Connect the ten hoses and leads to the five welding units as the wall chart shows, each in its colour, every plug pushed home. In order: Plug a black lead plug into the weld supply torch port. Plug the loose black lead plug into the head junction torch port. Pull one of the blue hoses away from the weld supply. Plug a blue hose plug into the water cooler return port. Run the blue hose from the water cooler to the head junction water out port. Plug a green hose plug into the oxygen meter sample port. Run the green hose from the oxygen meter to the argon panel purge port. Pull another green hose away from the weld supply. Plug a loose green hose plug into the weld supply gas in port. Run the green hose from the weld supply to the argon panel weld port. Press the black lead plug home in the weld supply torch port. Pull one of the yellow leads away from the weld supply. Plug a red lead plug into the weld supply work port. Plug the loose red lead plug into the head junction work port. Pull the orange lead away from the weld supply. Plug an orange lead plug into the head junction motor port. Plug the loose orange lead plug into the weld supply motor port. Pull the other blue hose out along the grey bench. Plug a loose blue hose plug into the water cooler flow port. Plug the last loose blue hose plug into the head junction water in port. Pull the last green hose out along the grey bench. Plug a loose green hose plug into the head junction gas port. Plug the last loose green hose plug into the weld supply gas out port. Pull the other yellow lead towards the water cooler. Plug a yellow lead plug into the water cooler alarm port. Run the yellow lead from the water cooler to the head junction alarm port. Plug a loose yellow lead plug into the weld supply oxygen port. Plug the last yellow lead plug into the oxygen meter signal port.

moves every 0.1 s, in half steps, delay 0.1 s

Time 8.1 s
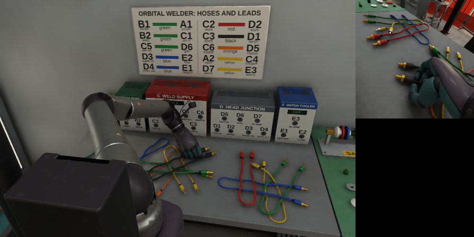C532 R513694485538591514534500406002t517534606i518559608m506544574r490540566l479539560e434610439

Ri500495500
Ri501495500
Rt500501499i500499499
Rt501505498i501497498m500500498r500500498l500500498
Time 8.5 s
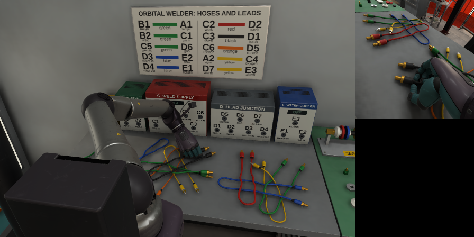C532 R513694485538591514534500406003t517531607i519555608m506543574r490540566l479539560e434610439

R501498498t500504499i500498499m500500497r500500497
R501494498m500500497r500500497l500500497
R501486498m500500497r500500497
R501472498t501502499i501497499m500500497r500501498l500501498
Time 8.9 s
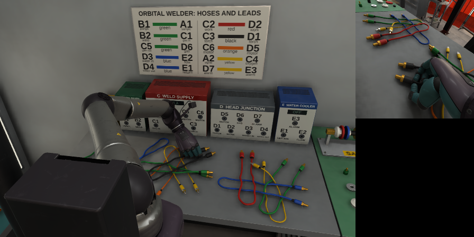C532 R513694485538591514534500406000t517534606i519554608m506544571r490540563l479539557e434610439

R501458498
R502462497
hold
hold
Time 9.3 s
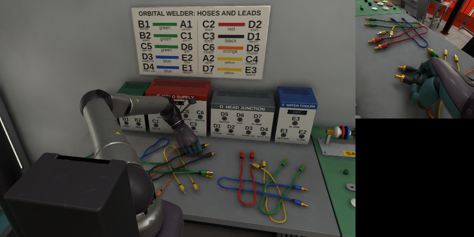C532 R513689485538591514534500406000t517534606i519554608m506544569r490541561l478540555e434607438

R501496498
hold
hold
R494476501500480500500t501503498i500496498r499501499
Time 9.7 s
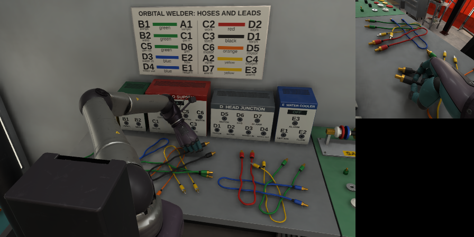C532 R513688485538591514534500406000t517534607i519554608m506544569r490541561l478540555e433606438

R491456503500458500500m500500499l501500499
R485436509501430498500r500501498
R483434515502410497500t501504498m500501498l500500499
R480462527502398497500i501496498l500500499
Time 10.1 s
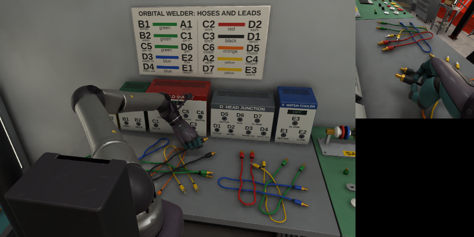C532 R512683486535591521551501414000t517534606i519554608m506544568r490542560l479540555e428600434

R481500540502394497500t501505498i501495498m500500498r500500498l500500498
R486540551502400497500i501494497m500500498l500501498
R490562558502414497500t501506497m500500498r499501498
R498556558501440498500t501507497i501493496m500501498r499501498l500501499
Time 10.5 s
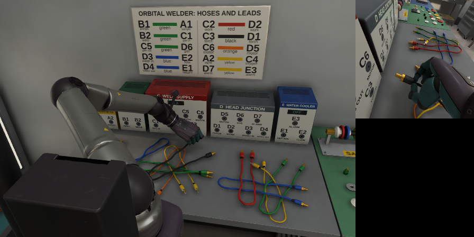C532 R509680493519591538589500454000t517534606i519553608m506544565r490542558l478541553e421591427

R503540554t501508496
R505520539l500500499
Rt501507497m500500499
Rt501505498i501496498
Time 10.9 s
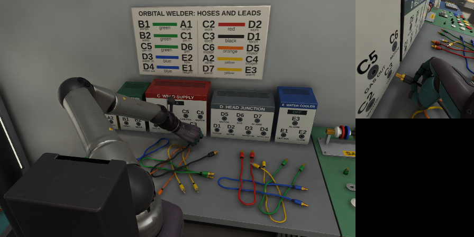C532 R508688502510590542598500478000t517535606i519553608m506545564r490543556l478542552e424593431

Rt501504498m500500501r500500501l501500501
R503500499502500501500m500499502
Rl501499501
Rm500500502r500500501
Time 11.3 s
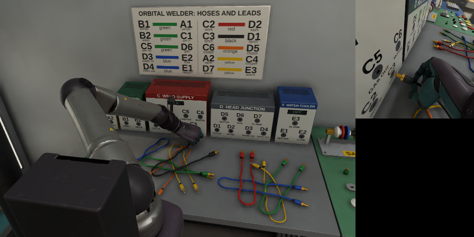C532 R508688503509590542598500479000t517535606i519553608m506545564r490543557l478542552e425594431

R501498498
R497494501
R495490504
R495490504
hold
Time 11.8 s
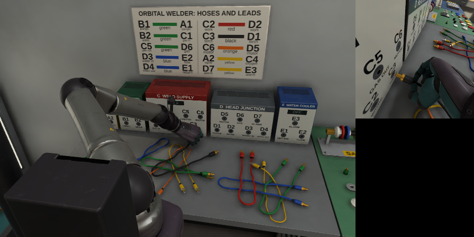C532 R508688503509590542598500479000t517534606i519553608m506545566r490542558l478541553e425593431

hold
hold
R501498503
R502496508
R503492509
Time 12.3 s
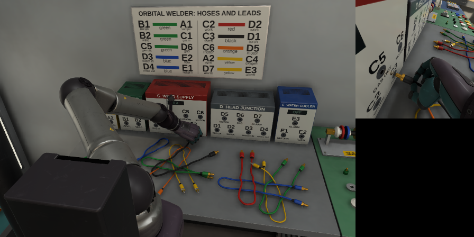C532 R507687504509590542598500479000t517535606i519553608m506545566r490542558l478541553e425593431

R503488509
R502486511
R503486514
R503488514t501505498
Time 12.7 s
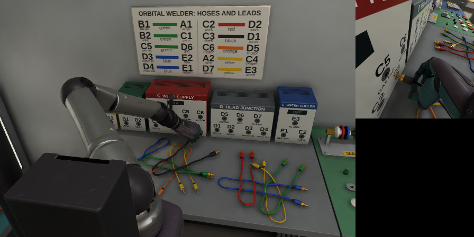C532 R507686505509590542598500478000t517534606i519553608m506545566r490542558l478541553e425593431

Ri501494497m500500499r500500499
Rt501506497i501493496m500500498l500501499
Rt501507497r500501498
Rt501508496i502492495m500500498
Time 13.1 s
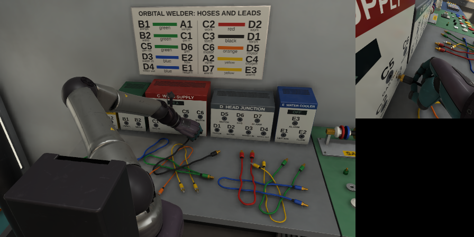C532 R508685507509590542598500478000t517534607i519554609m506545565r490542558l478541552e426593432

hold
Rt501510495i502490494
R501496510t502516491i502485489m500500501r500499500
R501494513t502519489i503482487
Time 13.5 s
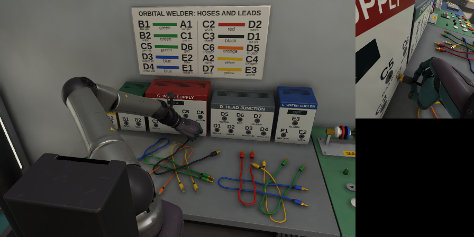C532 R508685506509590542598500478000t517535606i520554609m506545563r490543556l478542551e426593432

R500494514m500501500
R500492519m500500499r500501499
R498492521
R498492525
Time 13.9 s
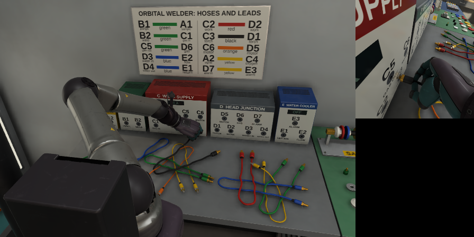C532 R508685507509591541597500478000t516537606i519554609m506545563r490543556l478542551e426593432

R499492528
R500490529
R500490522t504517490i505481486l500500499
R500490519
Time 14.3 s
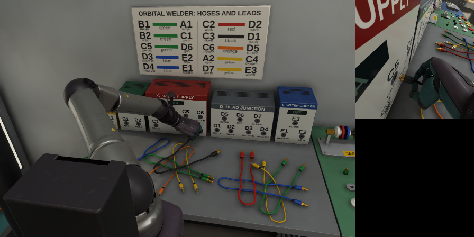C532 R508686508510591541597500477000t516537605i519554609m506545563r490543556l478542551e427594433

R501492510
R503494499
R503494495
R503494492
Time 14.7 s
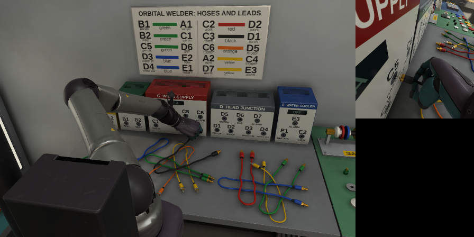C532 R508685508509590542597500478000t516537605i519554609m506545563r490543556l478542550e427594433

hold
hold
R501496496
hold
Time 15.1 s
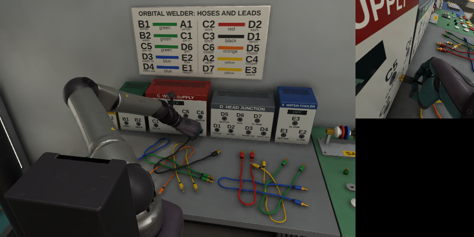C532 R508685508509590542598500478000t517537605i519554609m506545563r490543556l478542550e427594432

R501496496
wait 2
R501496498t503512493i503487490m500500502r500499502l501499501
R503496499t502502498i501499496m500500504r500499504l501499503
Rt501495501i499508499m500498508r500497507l501498507
Rt501494502i499509499m500499509r500498508l500499505
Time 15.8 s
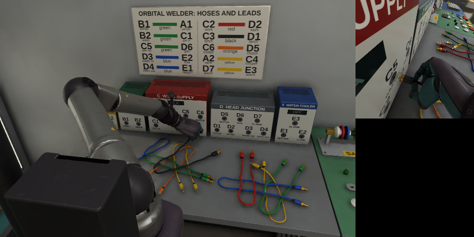C532 R508685508509590542598500478000t517536605i519555608m507544566r490542559l478540553e427594432

Rt501494502i499508500r500499505
Ri499503500m500500502r500500502l500500502
Rt500499500m500500501r500500501
Rt500501499i500499500r500500501
R499498497i500499500l501500502
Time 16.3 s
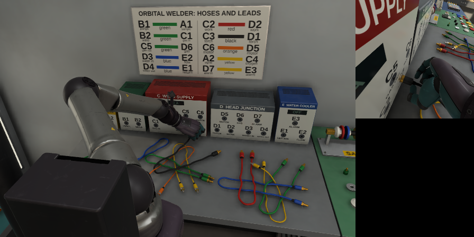C532 R508685508509590542598500479008t518530607i518563608m507543573r490540565l478539558e427593432

R500480493t500503498i500498499l501500501
R501458484500504500500t500501500i500499500
R504446450500522500500t500502499i500498499r500500499
R509448410499546502500t500500501i500500501r500500501
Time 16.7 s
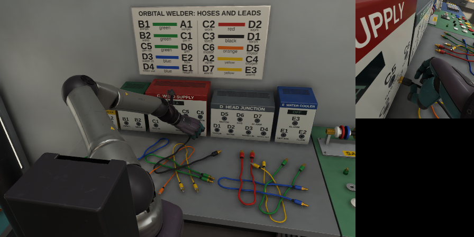C532 R508682507510590542597500477005t518532606i518562607m507543574r490540566l479539559e426592431

R524462379497572501500r500500501
R542476367497590501500
R556498371496592502500
R563520386496586502500
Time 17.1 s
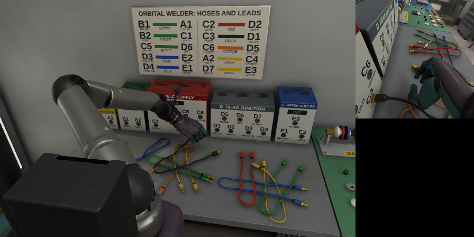C532 R513676489524591535582500443005t518532607i518562608m507543574r490540567l479539559e422589428

R554536414497566501500
R538546446497544501500
R521536471
hold
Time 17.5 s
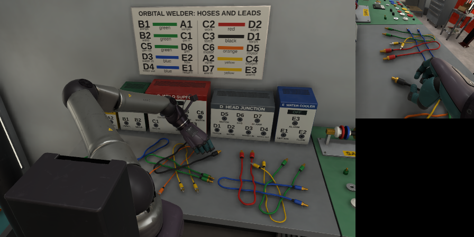C532 R521681476534591524558500418005t518532607i518562608m507543574r490540567l479539559e426595432

hold
hold
hold
R511512505
R521526511502500501500
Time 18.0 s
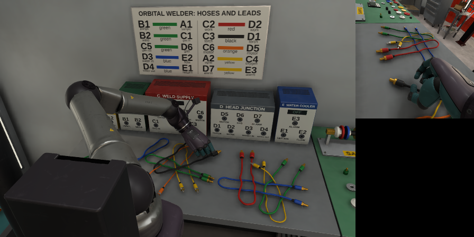C532 R522683475534591522556500417005t518532607i518562608m507543574r490540567l479539559e427597433

R528540516
R525548516
R519548510
R511542505
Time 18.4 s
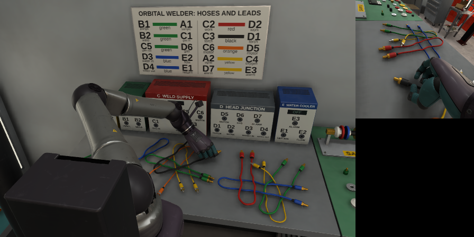C532 R525688477534591523555500417005t518532607i518562608m507543574r490540567l479539559e431601436

R504530501
hold
hold
R501502498t500505500i501495500
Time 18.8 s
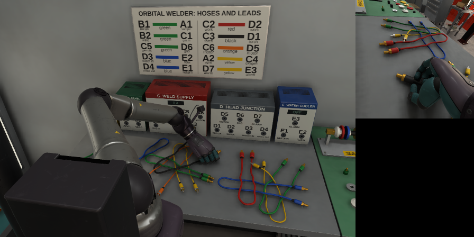C532 R526694478534591523555500417005t518532607i518562608m507543574r490540567l479539559e433605438

hold
Ri500495500
Rt500498500i500499500r500500499
Rt500500498i500497498m500500499r500500498l500500499
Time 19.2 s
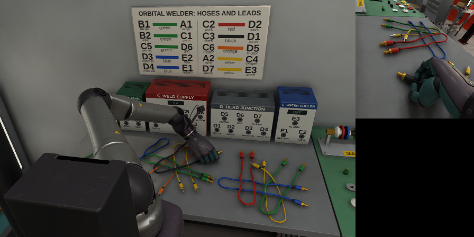C532 R526694478534591523556500417000t518536607i519558608m507543574r490540567l479539559e433605438

Rt500503497i501495497m500500497r500500497l500500497
R501500498t500504498m500500497r500500497
R501494498m500500497r500500497l501500497
R501486498t500502500i500498500m500500497r500500497
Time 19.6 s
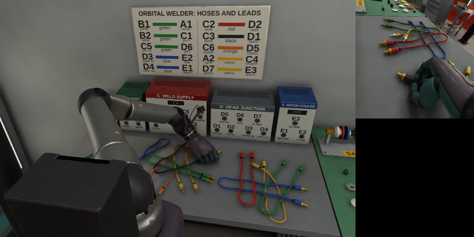C532 R526694478534591523556500417000t518535605i519556607m507543571r490540564l479539557e433605438

R501470498t500501500i500499500m500500497r500500497l500500498
R502458497r500501498l500501499
R502464497t500502499i500498499m500501499
hold
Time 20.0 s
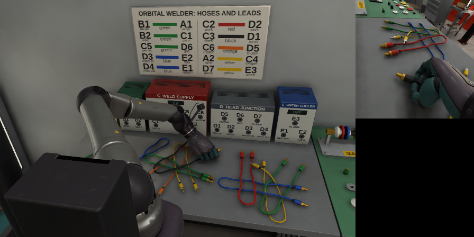C532 R526691478534591523556500417000t518535606i519556607m507543568r490540560l479540554e432603437

R501490498
hold
hold
hold
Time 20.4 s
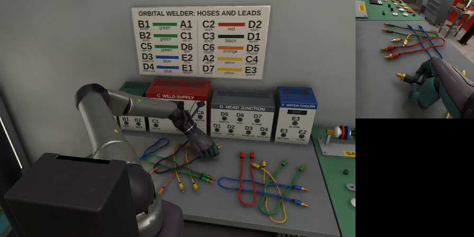C532 R526688478534591523556500417000t518535606i519556607m507544567r490541560l479540554e432601437

R506492509501478498500
R513484520501452498500t500503499
R519484534502424497500i500497499r499501499
R523488546502406497500m500500499l500500499
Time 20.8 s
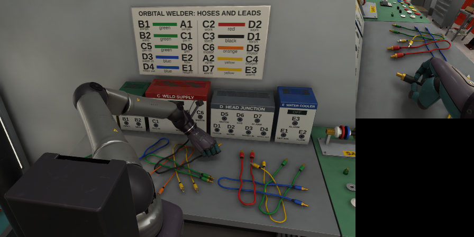C532 R527687480530591528567500426000t518536606i519556607m507544567r490541560l479540554e431600436

R525498557504402498500t500503499
R527504568504408498500t501504498i501496498m500500498r500501498l500501498
R523506570504434498500t500505498i501495498m500500497r500501498
R519506565t500506497i501494497r500501498l500501498
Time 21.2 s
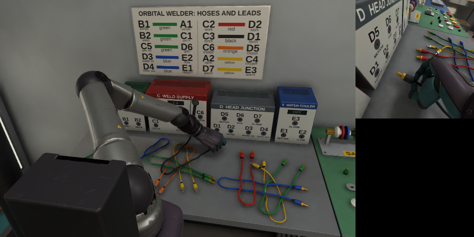C532 R531687490513591540595501468000t518536606i519555607m507544566r490542558l478541553e436590436

R513504547t500507497m500501498r500501498
Rt500506497
Rt500505498i501495498
Rt500503499i500497499
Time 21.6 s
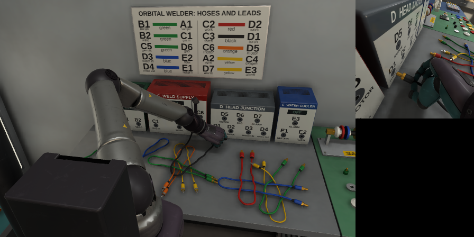C532 R532688497509590542598500478000t518536606i519555607m507545563r490543556l478542551e442590438

Rm500499501r500500501l501499501
Rm500499502r500499502
Ri501497498l501499502
R500496500
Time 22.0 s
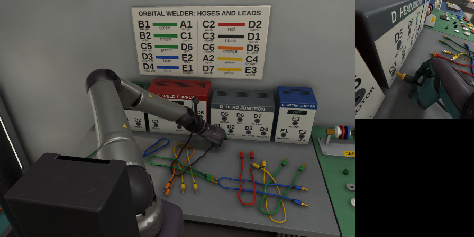C532 R532688498509590542598500478000t518536607i519555608m507544564r490542558l479541552e442590438

R499492504
R498492506
hold
hold
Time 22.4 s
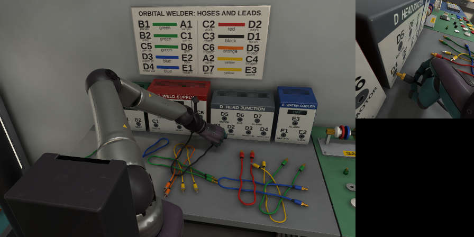C532 R532687498509590543598500478000t518536606i519555608m507544565r490542558l479541553e442590438

hold
R503498502
R506496506
R506492509
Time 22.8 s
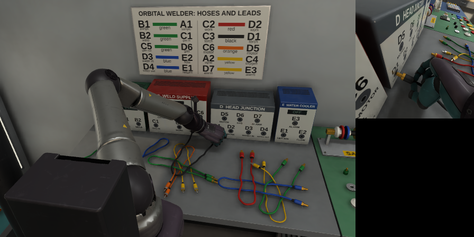C532 R532687499509590543598500478000t518536606i519555608m507544565r490542558l479541553e442590438

R506488509
R507486512
R505488515t500504498i500496498m500500501
R505490515t501505498
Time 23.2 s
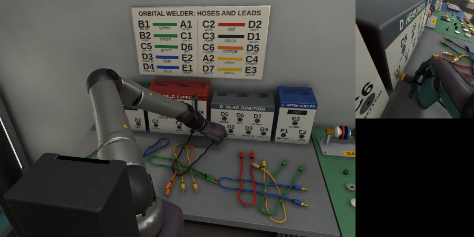C532 R533686500509590542598500478000t517536606i519556608m507544565r490542558l479541553e443590438

Rt501506497i501494497m500500499r500501499l500501499
Rr500501498
Rt501507497i501493496m500501498l500501498
Rt502508496i502492496
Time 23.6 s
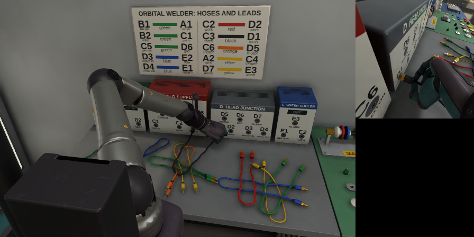C532 R533685501509590542598500478000t517536606i519556608m507544564r490543557l478542552e443590438

hold
Rt502510495i502491494
R502494508t502515491i502485490l500500501
R501492513t503519489i503482488
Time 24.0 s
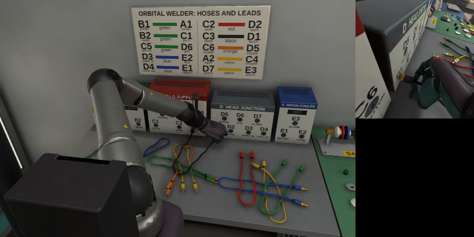C532 R533685501509590542598500478000t517536606i519556608m507545563r490543556l478542551e443590438

R502492516l501500500
R500490519l500500499
R499490523t504518489i504482487m500500499
R500490526
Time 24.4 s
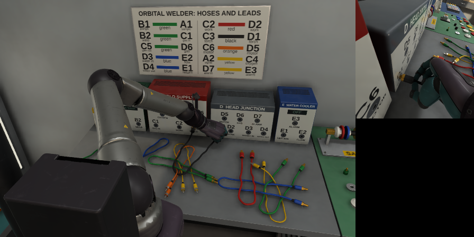C532 R533685502510590541597500478000t516538606i518556609m507545563r490543556l478542551e443590438

R500490529
R501490527
hold
hold
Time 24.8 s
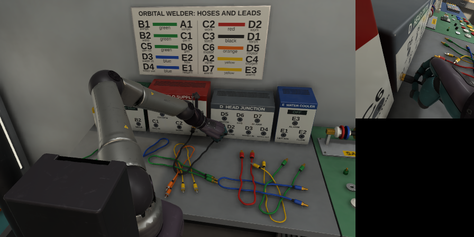C532 R533686503510591541597500477000t516538606i518556609m507545563r490543556l478542551e444591439

R502490511
R504492501
R503494495
R502494494
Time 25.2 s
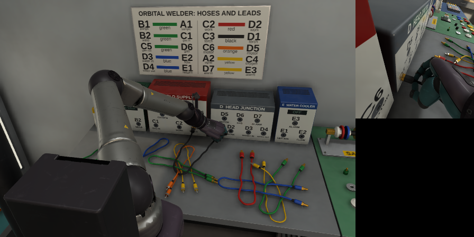C532 R533686503510590542598500478000t516538606i518556609m507545563r490543556l478542551e444591439

hold
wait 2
R501494498
R503494499t503512492i503488491m500499503r500499502l501499501
Rt502502498i501498497m500498507r500498504l501499503
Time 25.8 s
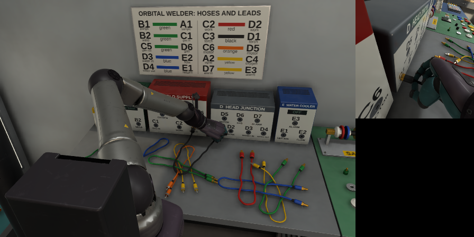C532 R533685503509590542598500478000t516538606i519555608m507545563r490543556l478542551e443591439

Rt501494501i499506499m499499506r500499506l501498507
R503494499t501493502i499508500m499500508r500499504l500499504
Rt501493502i499507500
R501500498t501496499i499503500m500499503r500500502l500500502
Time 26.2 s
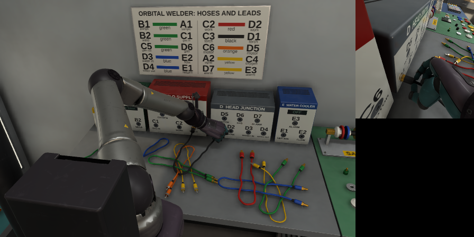C532 R533685503509590543598500479004t517533607i518560608m506543570r490541562l479540556e444590438

Rt500500499m500500502r500500502
Ri500499500m500500501r500500502
Rr500500502l500500501
R497486493501498498500
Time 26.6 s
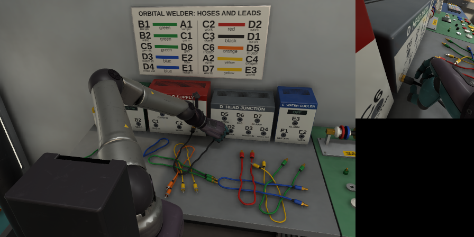C532 R534685503509590543598500479008t517531607i518563608m506543574r490541564l478540558e444590438

R493462488502496497500r500499501
R479446474510482488500l501499501
R460442455520464473500
R438452445527442465500
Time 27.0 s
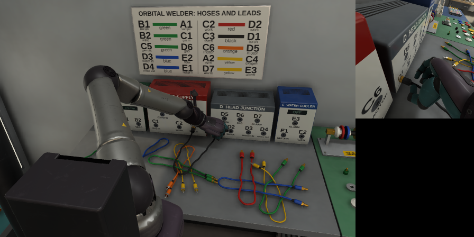C532 R532679501510588546599497484007t517531607i518563608m506543574r490540566l479539559e441587437

R419460449528426468500e435476460
R402470467517418482500
R388484489494416501500
R379492506472420513500
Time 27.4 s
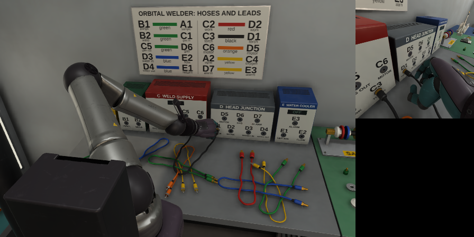C532 R519673495503581559596482521007t517531607i518563608m506543574r490540566l479539560e431582430

R371496521457428518500
R367502535458444513500
R366518551e524466482
R384538556e468524508
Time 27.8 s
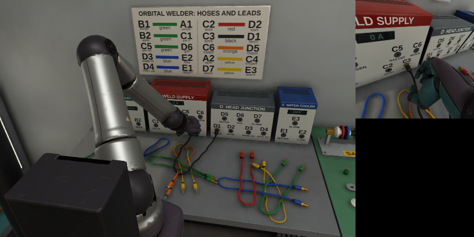C532 R497675497478590538583497556007t517531607i518563608m506543574r490540566l479539560e446562424

R416556552494494501500e452556526
R450552539e465554527
R477532523e481536518
R492514509e489518510
